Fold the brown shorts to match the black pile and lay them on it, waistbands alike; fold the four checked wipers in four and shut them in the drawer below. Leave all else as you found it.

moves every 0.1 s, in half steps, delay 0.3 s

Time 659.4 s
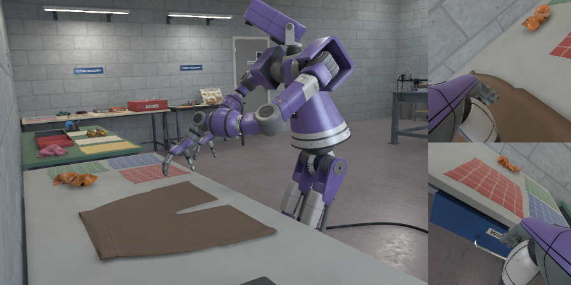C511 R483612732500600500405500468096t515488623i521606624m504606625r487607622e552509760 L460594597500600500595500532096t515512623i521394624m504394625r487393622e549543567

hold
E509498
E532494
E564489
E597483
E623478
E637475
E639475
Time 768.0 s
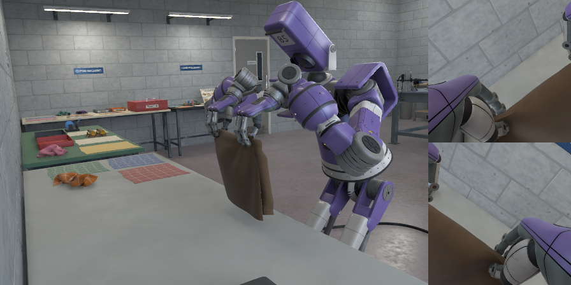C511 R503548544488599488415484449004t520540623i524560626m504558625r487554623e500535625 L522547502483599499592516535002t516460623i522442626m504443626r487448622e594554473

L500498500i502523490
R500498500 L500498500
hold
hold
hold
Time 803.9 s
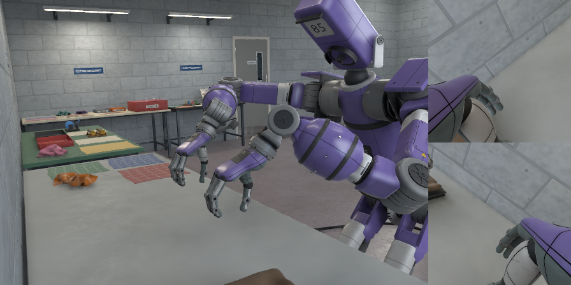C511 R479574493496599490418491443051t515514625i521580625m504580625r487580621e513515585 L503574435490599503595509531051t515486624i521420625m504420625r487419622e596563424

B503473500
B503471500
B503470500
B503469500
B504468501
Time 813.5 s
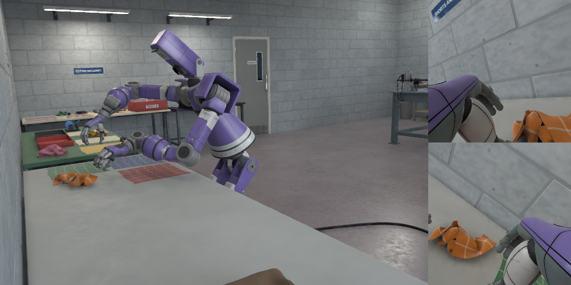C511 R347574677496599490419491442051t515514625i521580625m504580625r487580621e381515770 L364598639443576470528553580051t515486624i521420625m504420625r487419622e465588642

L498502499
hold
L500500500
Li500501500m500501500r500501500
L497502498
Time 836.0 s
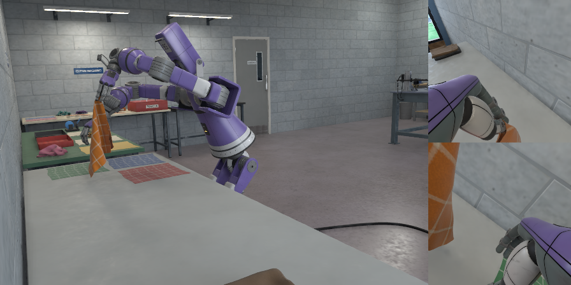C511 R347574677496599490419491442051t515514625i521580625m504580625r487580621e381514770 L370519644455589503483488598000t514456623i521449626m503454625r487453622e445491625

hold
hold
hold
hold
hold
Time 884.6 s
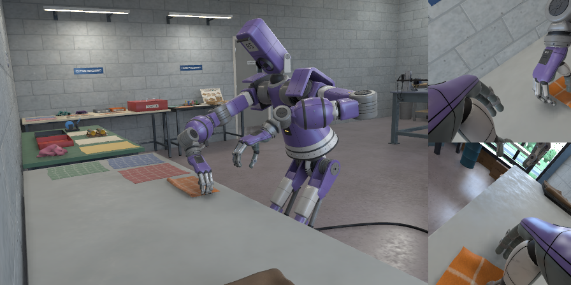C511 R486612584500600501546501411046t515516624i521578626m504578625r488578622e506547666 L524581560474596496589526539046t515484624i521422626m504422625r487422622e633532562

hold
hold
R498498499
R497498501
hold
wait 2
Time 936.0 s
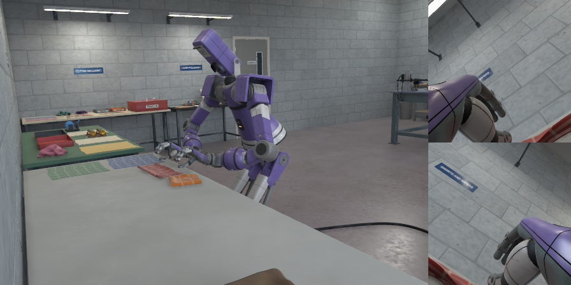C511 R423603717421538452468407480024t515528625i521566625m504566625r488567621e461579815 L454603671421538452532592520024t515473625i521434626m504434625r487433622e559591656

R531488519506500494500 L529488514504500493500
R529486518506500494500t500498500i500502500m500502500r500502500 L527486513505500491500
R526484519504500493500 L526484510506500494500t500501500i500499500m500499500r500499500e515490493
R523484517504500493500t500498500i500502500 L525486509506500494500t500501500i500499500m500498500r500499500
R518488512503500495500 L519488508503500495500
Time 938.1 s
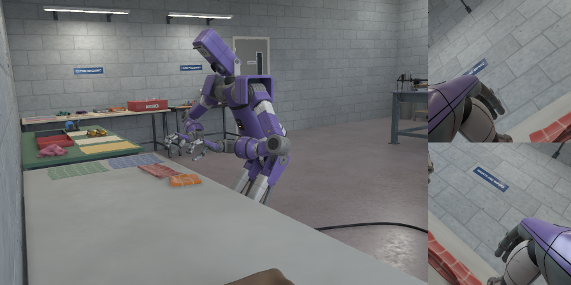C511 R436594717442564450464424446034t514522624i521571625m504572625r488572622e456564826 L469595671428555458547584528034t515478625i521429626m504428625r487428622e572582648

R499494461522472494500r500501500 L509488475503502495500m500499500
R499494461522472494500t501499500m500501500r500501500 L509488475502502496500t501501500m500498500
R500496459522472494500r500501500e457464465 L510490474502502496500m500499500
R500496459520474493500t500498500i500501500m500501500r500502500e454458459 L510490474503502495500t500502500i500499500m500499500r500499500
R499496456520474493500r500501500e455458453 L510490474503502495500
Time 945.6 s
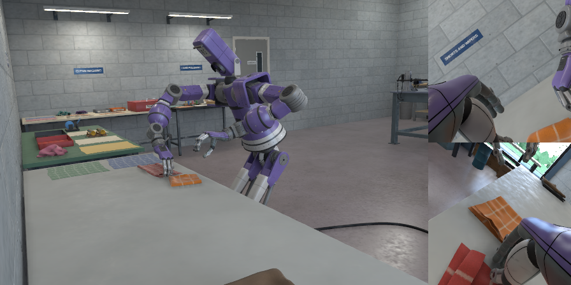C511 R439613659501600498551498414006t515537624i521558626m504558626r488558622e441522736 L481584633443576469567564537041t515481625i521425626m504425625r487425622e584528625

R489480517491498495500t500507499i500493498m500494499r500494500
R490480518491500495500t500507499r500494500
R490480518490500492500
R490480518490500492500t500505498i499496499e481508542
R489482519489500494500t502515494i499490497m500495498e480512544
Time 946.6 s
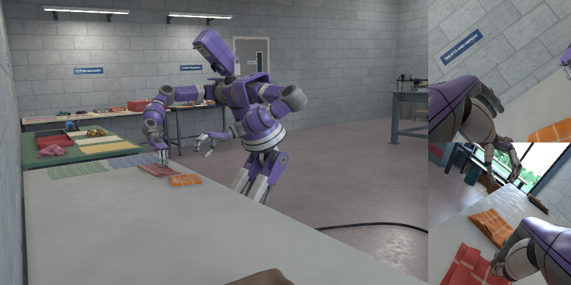C511 R434603667510598482550480416000t514544624i521550626m504547625r488547622e431524757 L481583633443576469567565537041t515481625i521425626m504425625r487425622e584528625

R499498502t501505499i500497499m500499500
Rt501504499
Rm500499499
hold
Rt500503499i499497499
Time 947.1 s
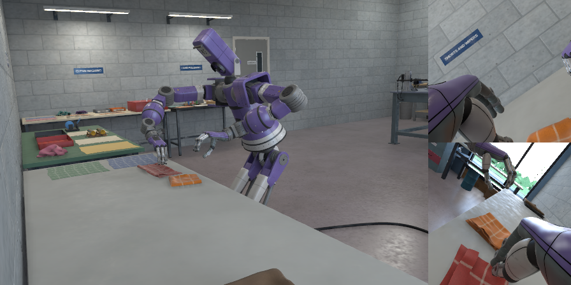C511 R434601669512597480550476416000t514543624i522552626m504550625r488551622e430525759 L481584633443576469567564537041t515481625i521425626m504425625r487425622e584528625

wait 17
Ri500497499
hold
hold
hold
hold
hold
hold
hold
hold
hold
R503500495502500501500
R506502489504500502500t500501499i500499499m500501500r500501500
R509502484504500505500t500495500i500505500m500506501r500506500
R511504483506500506500t500496500i500503500m500504500r500503500
R512506482509500505500t500491500i499507500m500508500r500507500
R513510480511500506500t500497500i499502500m500503500r500502500
R511510481510500508500t500493500i500507500m500507500r500507500e513494468
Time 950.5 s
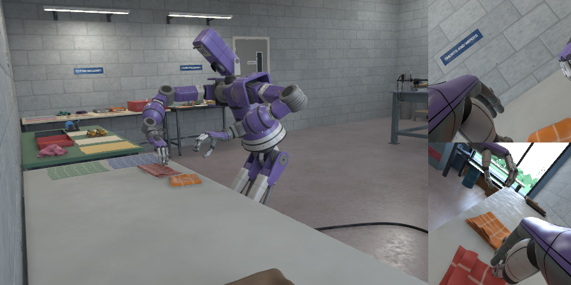C511 R435602666510598483550481416000t514539624i522555626m504554625r488555622e431523755 L481584633443576469567564537041t515481625i521425626m504425625r487425622e584528625

R510510482510500508500t501498500i500503500m500503500r500503500e512500474
R510514482509500505500t501493500i500507500m500508500r500508500
R511518483507500504500t501498500i500502500m500502500r500503500
R508520486507500504500t500493500i500506500m500506500r500507500
R505520491507500504500t500489500i500510500m500510500r500510500e510514482
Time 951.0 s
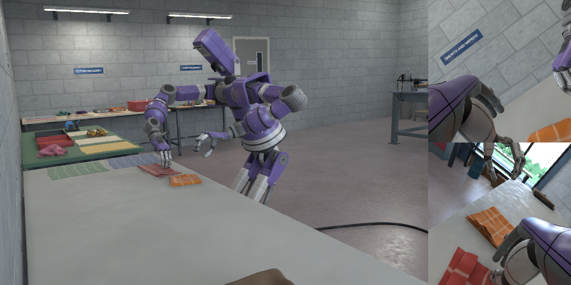C511 R438605661505600492551491414015t515532624i521562626m504562625r488562622e435523746 L481584633443576469567564537041t515481625i521425626m504425625r487425622e584528625

R503522495t500488500i500511500m500512500r500510500e505522491
R501522498r500507500e502522501
R500518500m500503500e501518503
R500512500e500514500
R500506500e499508502
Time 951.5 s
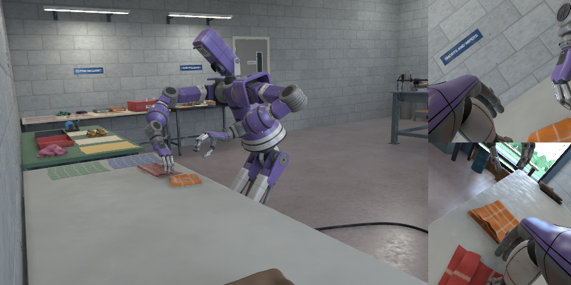C511 R439611659502600497551496414042t515518624i521575626m504576625r488575622e437527742 L481584633443576469567564537041t515481625i521425626m504425625r487425622e584528625

Re499502502
hold
hold
hold
hold
R500502500
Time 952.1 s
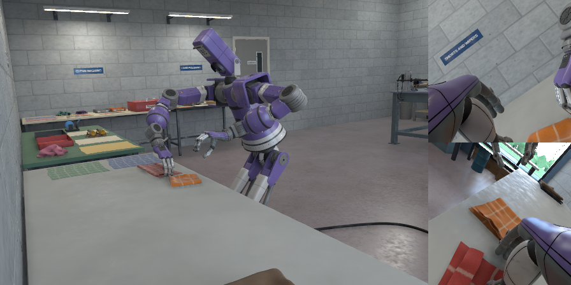C511 R439612659502600497551496414044t515517624i521576626m504576625r488576622e437529742 L481584633443576469567564537041t515481625i521425626m504425625r487425622e584528625

R500506500
R500508500
R500508500
hold
R502508501500500500500
hold
Rt499501501
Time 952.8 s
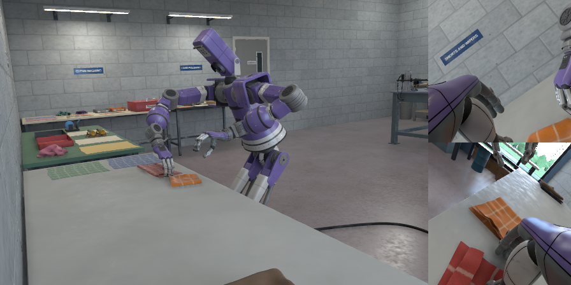C511 R439613659502600497551496414044t515517624i521576626m504576625r488576622e437529742 L481584633443576469567564537041t515481625i521425626m504425625r487425622e584528625

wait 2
R500508500500500500500
R500508500502500501500
R499508502502500501500t500503500i500498500r500495500
R499506502t500508499i500495499m500498500r500494500
R498506504t500504500i500496500m500496500r500497500
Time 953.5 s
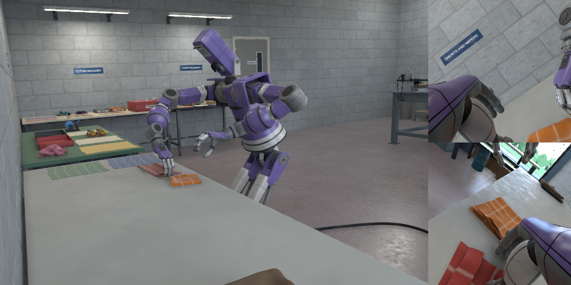C511 R439613659501600498551498414044t515517625i521576626m504576625r488576622e438528741 L481584633443576469567564537041t515481625i521425626m504425625r487425622e584528625

R498506504t500510498i500495499r500497500
R500504504t500501500i500499500r500499500
R500504504t500502500i500499500r500497500
R498504504t501509498i499495499m500497499r500496500
R498504504501500498500t500499500i500499500m500498500r500498500
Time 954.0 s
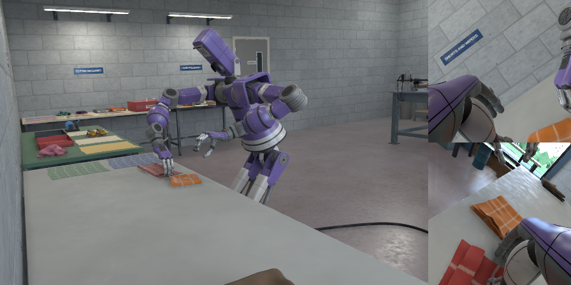C511 R439613660500600499551499414032t515524624i521570625m504573625r488571622e437528742 L481584633443576469567564537041t515481625i521425626m504425625r487425622e584528625

R498504504t500502501i500497501m500496501r500498500
R498504504500500500500m500496501
R497504505i500496500m500495500r500496500
R497506505t500501500i500497499m500498499r500495500
Rt502514496i500489497m500495498r500494500
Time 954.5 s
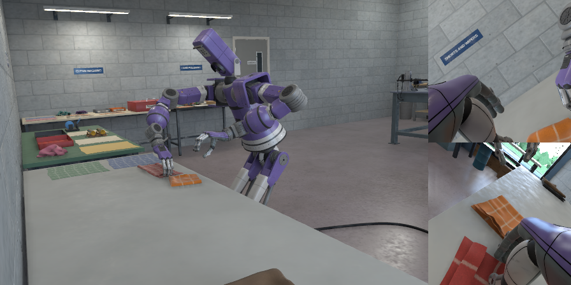C511 R439613661501600499551499414024t515529624i521567626m504569626r488567622e437528742 L481584633443576469567564537041t515481625i521425626m504425625r487425622e584528625

R498506504t503526490i499483494m501492497
R500506504t504529487i499483494m501491497
R497504505i499487495m500492498r500498500
R497504505t503521490i499486495r500497500
R498506504t503521490i499484494m500494498r500497500
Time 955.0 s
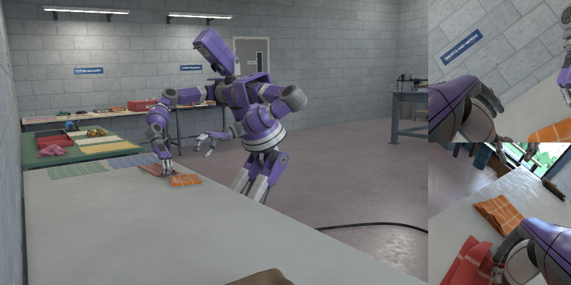C511 R438613662501600499551499414002t516542621i521557623m504561623r488560622e437528743 L481584633443576469567564537041t515481625i521425626m504425625r487425622e584528625

R498506504t503522489i500483494r500497500
R495506504i500482493m501493498r500497500
Rt503523489
Rt503523488i499481492m500492497r500498500
Rt503524488
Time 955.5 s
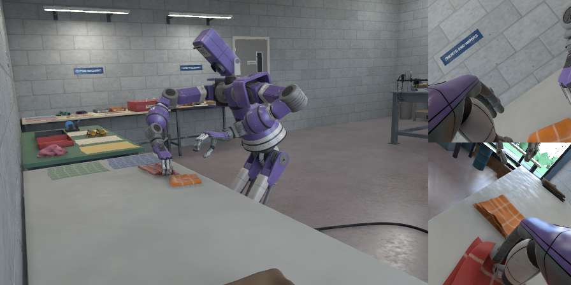C511 R438613662501600498551498414000t516543621i521557624m504558623r488556622e436528744 L481584633443576469567565537041t515481625i521425626m504425625r487425622e584528625

Rm500492497r500498500
R500506504
Rt504524488i494483493m501492497
hold
Ri497482492m501491496r500498499
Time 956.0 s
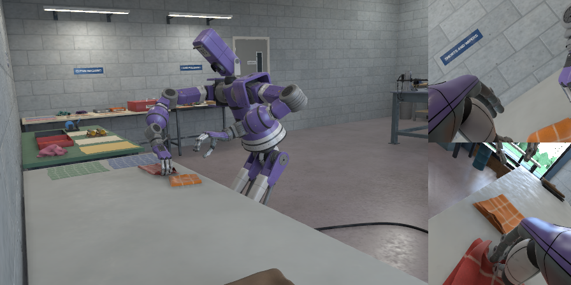C511 R437613663501600498551498414000t515544621i526555624m504557624r488553622e436528744 L481584633443576469567564537041t515481625i521425626m504425625r487425622e584528625

Rt508525487i501481491
hold
Ri498481492
Ri494487494m500490496
hold
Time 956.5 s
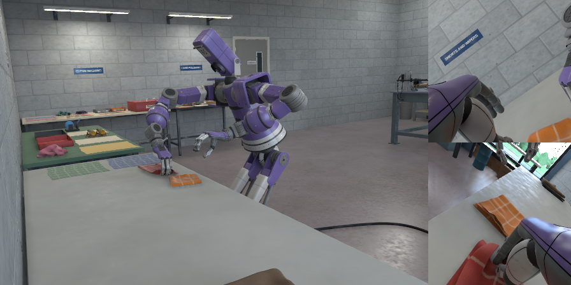C511 R437613663501600498551498414000t512545621i524553624m505557624r487552622e436528744 L481584633443576469567564537041t515481625i521425626m504425625r487425622e584528625

Ri495487494r500498500
hold
Rm500489496
Rt507525487
hold
Rr501498499
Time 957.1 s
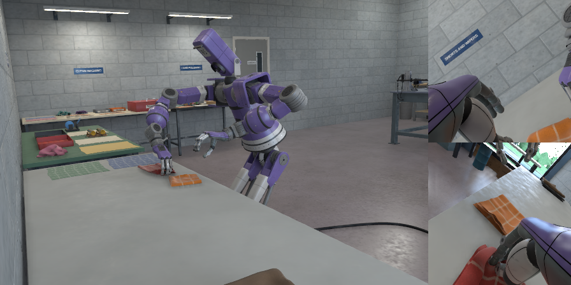C511 R438613663501600498551498414000t512545621i525549624m504557625r487552622e436528744 L481584633443576469567565537041t515481625i521425626m504425625r487425622e584528625

R499498502498500499500i494486493m501489495
R496494503496500498500
R494490506494500494500t507525487e489510524
R494480511492500493500m500488495e484510533
R491470513490500492500r500499500
R489468517486500492500t507525487
R487470520484500491500m502487494
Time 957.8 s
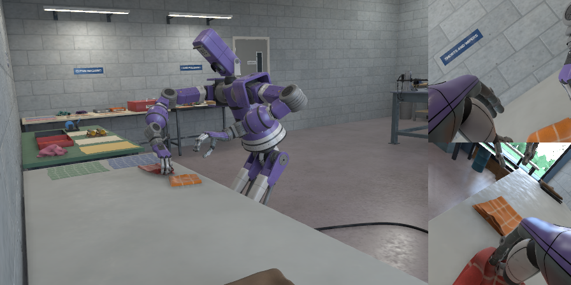C511 R437611664503600495551494414000t512547621i525549624m504558625r488550621e434529749 L481584633443576469567564537041t515481625i521425626m504425625r487425622e584528625

R484470525487500491500r500499500
R483474527487500491500
R482478529484500491500
R483482532485500490500m500487494
R480486532485500490500
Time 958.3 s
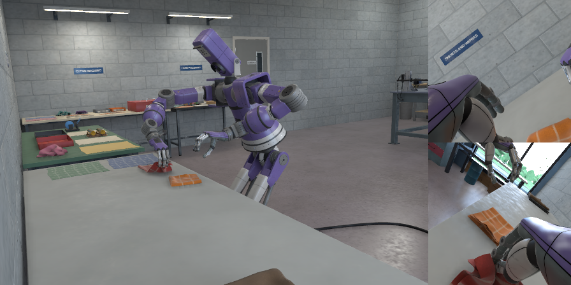C511 R434603669510598483550480416000t513550621i526549624m505558626r488549622e429530761 L481584633443576469567564537041t515481625i521425626m504425625r487425622e584528625

R480488532485500490500i494486493
R479490534483500489500
R478490536482500490500i495485492
R478492536483500489500i498482492
R477494533483500489500i498482491
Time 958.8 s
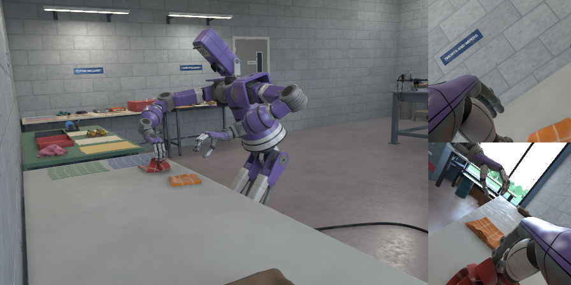C511 R429598677519593469547464420000t511550620i522550624m503557626r488549622e428536775 L481584633443576469567564537041t515481625i521425626m504425625r487425622e584528625

R477498533482500490500
R478500536482500490500m501486493r500499500
R479502534485500490500
R480506532485500490500
R481510531484500491500m503487494
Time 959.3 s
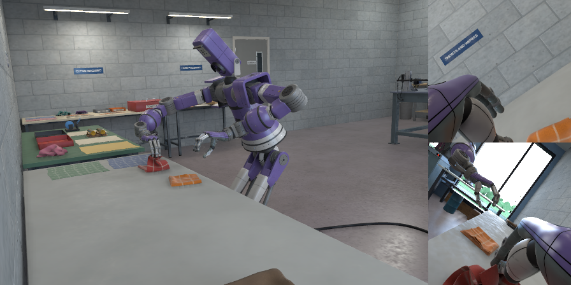C511 R423596686527585454543447427000t510550620i521550624m503558626r488549622e429544785 L481584633443576469567564537041t515481625i521425626m504425625r487425622e584528625

R481514531484500491500
R480518532485500490500
R481520531485500490500
R482524529485500490500
R482526529485500490500
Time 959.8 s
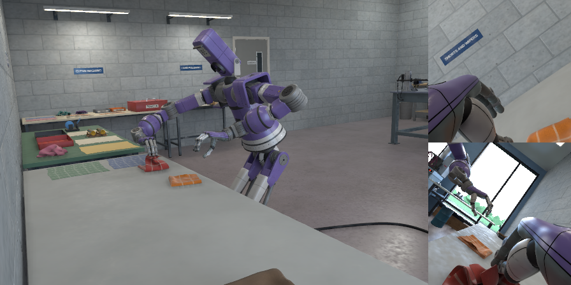C511 R418598694534574442538433436000t510550620i521550624m503558626r488548622e432551787 L481584633443576469567564537041t515481625i521425626m504425625r487425622e584528625

R484526525486500492500
R486526522488500493500
R490520518491500495500
R494512511495500497500
hold
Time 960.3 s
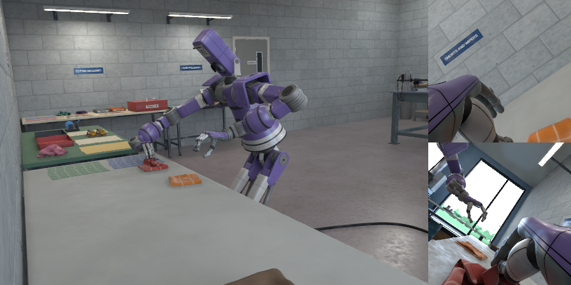C511 R413604702540562433532422446000t510550620i521550624m503557626r488548622e436560780 L481584633443576469567564537041t515481625i521425626m504425625r487425622e584528625

hold
hold
hold
hold
Rt509520489i499484492r500501500
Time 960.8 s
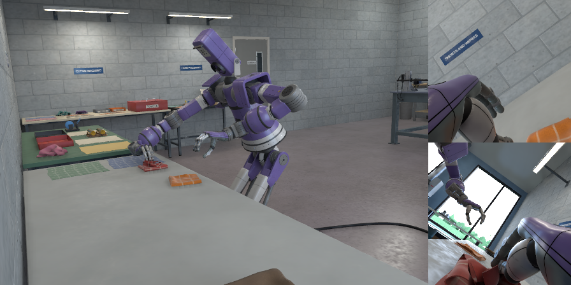C511 R412606704541559430530419449000t510550620i521550624m503557626r488548622e437562777 L481584633443576469567564537041t515481625i521425626m504425625r487425622e584528625

Rt507508495i499494496m501494496r499506501
Rt506488502i500509500m501504498r499514501
Rt506477505i501515501m501509499r500516501
Rt507474506i501518502m501509500r501510499
Rt505480503i500513501m500506500r501507499
Rt501494500i500504500m500502500r500504499
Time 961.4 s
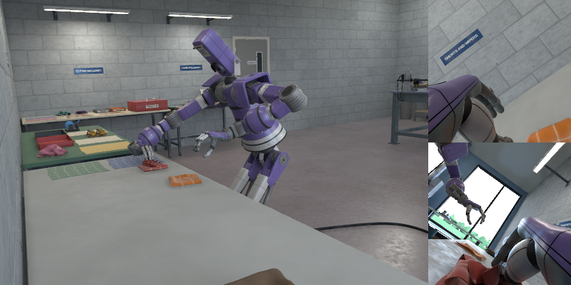C511 R412606704541559431530419449000t509548619i521553623m504561625r487558623e437562777 L481584633443576469567564537041t515481625i521425626m504425625r487425622e584528625

Rt499500500
Rt499502500
Ri500499500
hold
hold
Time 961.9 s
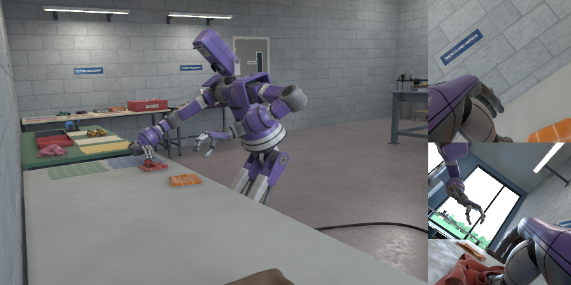C511 R412606704541559431530419449027t515526624i521567625m504568625r487568621e437562777 L481584633443576469567564537041t515481625i521425626m504425625r487425622e584528625

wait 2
R499500502
R498500508500502500500
R494500515500506500500
R489500524500510500500
R488498530502512501500
R488498534502512501500
R488498534500514500500
R489496533500514500500
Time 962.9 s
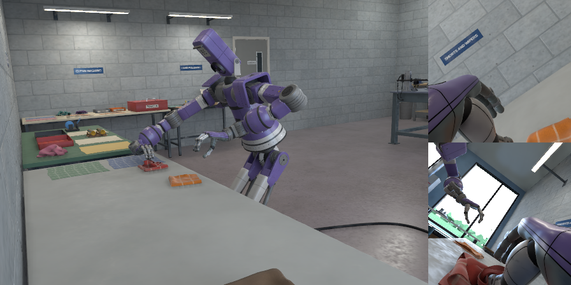C511 R410606707537559429527420447027t515526624i521567625m504568625r487568621e436561786 L481584633443576469567564537041t515481625i521425626m504425625r487425622e584528625

R489496533503516499500t500499500i500501500m500501500r500501500
R490494531504518500500
R492488532508520502500t500498500i500502500m500502500r500502500
R494484531508520502500
R497482530508520502500t500498500i500502500m500502500r500502500
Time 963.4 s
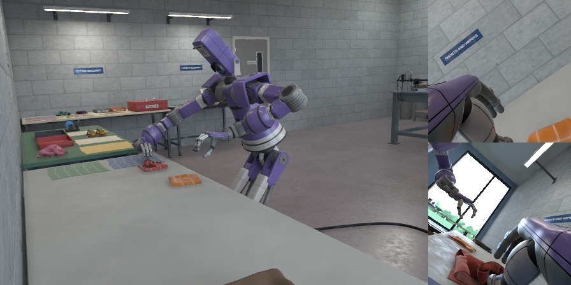C511 R407605716527561426520421442028t515526624i521568625m504568625r487569621e438559801 L481584633443576469567564537041t515481625i521425626m504425625r487425622e584528625

R498478529508520502500
R496474528508520502500t500498500i500502500m500502500r500502500
R496474528506520501500
R498476524506518501500t500498500i500502500r500502500
R499480518504514500500r500501500
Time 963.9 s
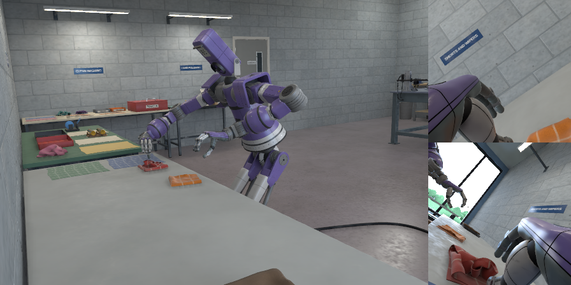C511 R405600725511567427509426433033t515523624i521570625m504571625r487571621e442551819 L481584633443576469567564537041t515481625i521425626m504425625r487425622e584528625

R500484512504510500500
hold
hold
hold
R499500497501504498500t500499500m500501500r500501500 L490502506502500496500
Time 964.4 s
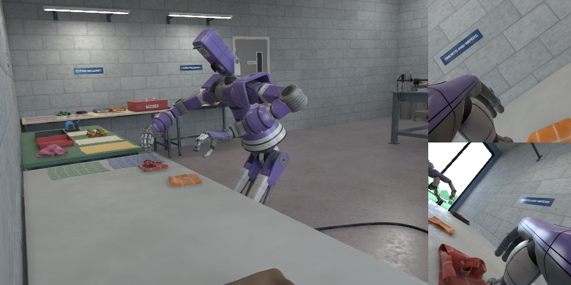C511 R404595730501571430500430429036t515521624i521573625m504572625r487573622e446546827 L481584633443576469567564537041t515481625i521425626m504425625r487425622e584528625

R497498496506510497500t500498500i500501500m500502500r500502500 L478502511503500495500t500502500i500498500m500498500r500498500
R497498494510516494500 L467504518505500491500
R497498489514522492500t500498500i500502500m500502500r500502500 L457504524506502489500
R498498487515526490500i500502500 L450506529507502488500i500499500m500499500r500499500
R495496488516526491500t500498500i500503500m500502500r500502500 L447508530506502485500t500502500i500498500m500499500r500498500
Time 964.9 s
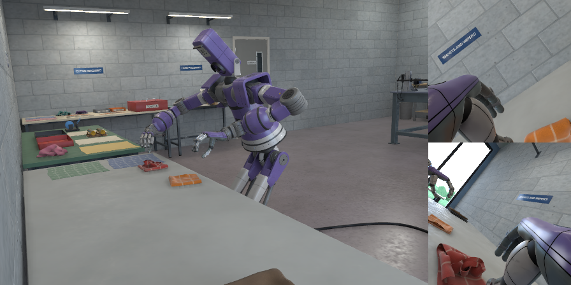C511 R403595729499573432496432427038t515520624i521573625m504574625r487574622e447544829 L478584635446579470569562538043t515482625i521424626m504424625r487424622e585538627

R495498488517526489500i500502500m500502500 L444506531506502485500m500499500
R496496486517528489500t500497500i500502500m500503500r500502500 L444506531509502484500m500499500
R496496486516528491500m500502500 L446508532509502484500t500502500i500499500m500498500r500498500
R495494488516526491500t500497500i500502500m500502500r500502500 L444508531508502486500i500498500m500498500
R493496487515526490500r500502500 L445506529508502486500m500498500
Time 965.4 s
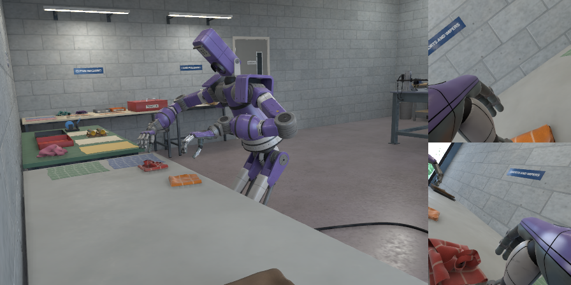C511 R402595726492583445471445422044t515518624i521577625m504576625r487577622e446538830 L464586643456587476577550540047t515484625i521422626m504422626r487422622e571563631

R493498487516528491500t501498500i500503500m500502500r500503500 L444506531508502486500t500502500i500498500r500498500e415526513
R495500488517528489500i500502500 L446506532506502485500m500498500
R495498488517526489500t500498500i500502500m500502500r500502500e476464464 L447506530506502485500t500502500i500498500r501498500
R494498485519526490500t500498500e477472462 L447508530508502486500m500498500
R494498485519526490500t500497500i500502500m500502500r500502500e477474458 L447508530508502486500t501502500i500498500m500498500r500498500
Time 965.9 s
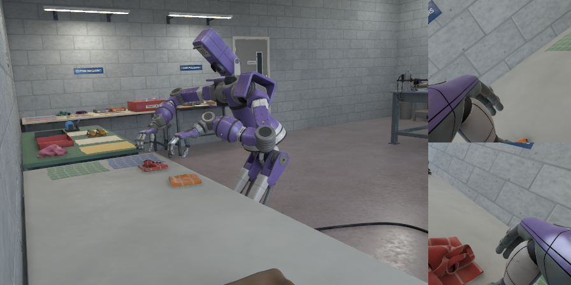C511 R401594723488591461446461425050t515514624i521580625m504580625r487580622e439526823 L450589652469594484584535542052t515487625i521419626m504420626r487419622e548573636

R494496485516526491500i500502500m500502500e478474456 L445508529508502486500
R493498487516526491500t500498500i500502500m500502500r500502500e480478457 L445508529508502486500t500502500i500498500m500498500r500498500
R494498485517526489500i500502500m500502500r500502500e480482453 L444506531508502486500
R494498485517526489500t500498500i500502500m500502500r500502500e482484449 L447506530508502486500t500502500i500498500m500498500r500498500
R494496485516526491500i500502500m500502500r500502500e484482450 L448506529508502486500
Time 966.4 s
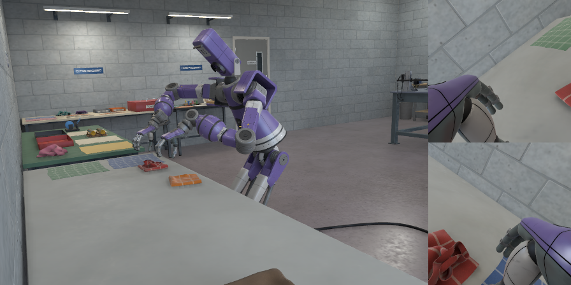C511 R399594721490597479425478437056t515511624i521582625m504582625r487583621e433519812 L436591661483598491588520542057t515489625i521417626m504417625r487417622e526575642

R495500488514524492500t500498500i500502500m500502500r500502500e487480449 L452508526507500488500t500502500
R496500491511518492500e491484458 L463508521505500491500r500499500
R495496493509512496500 L474500513503502495500
R499500497505506498500 L486504508
hold
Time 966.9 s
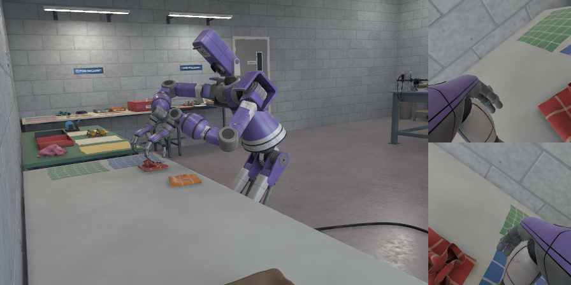C511 R398594718496600495411494454061t515509624i521585625m504585625r487586621e430515799 L422593669496600498591505542061t515491625i521415626m504415625r488415622e510572650

R500500500500500500500
hold
hold
B500498500
B500493500
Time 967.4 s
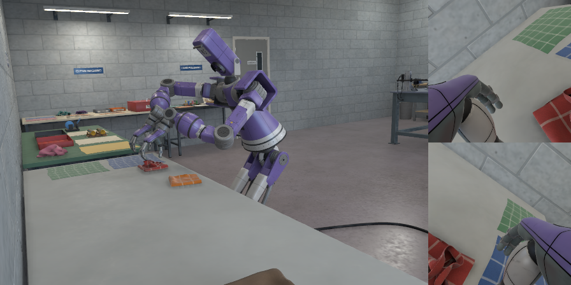C511 R397594717498600498409497458062t515508624i521585625m504586625r487586621e429514797 L420594670498600499591503541062t515492625i521415626m504415625r488414622e508571652

B500488500
B500484500
B500479500
B500476500
B500472500
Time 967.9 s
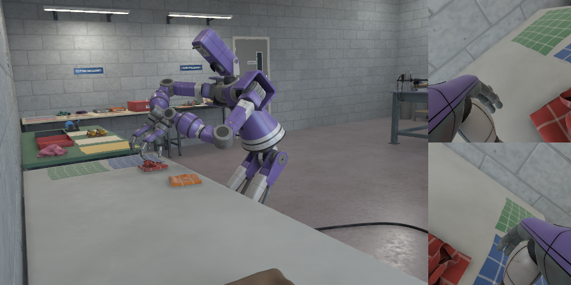C511 R395594721497600498409497458062t515508624i521585625m504586625r487586621e427514801 L418594674497600499591503541062t515492625i521415626m504415625r488414622e506571655

B500469500
B500467500
B500465500
B500464500
B499463500
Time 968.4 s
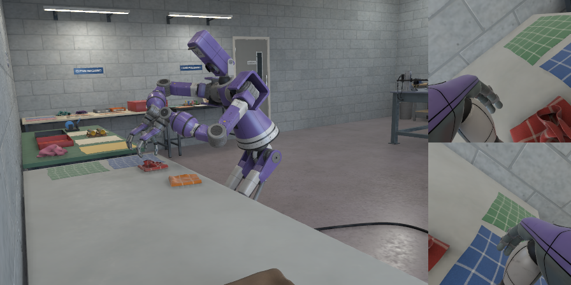C511 R388594735497600498409497458062t515508624i521585625m504586625r487586621e419514815 L410594688497600499591503541062t515492625i521415626m504415625r488414622e499571669

B499463500
B500464500
B500465500
B500466500
B500468500
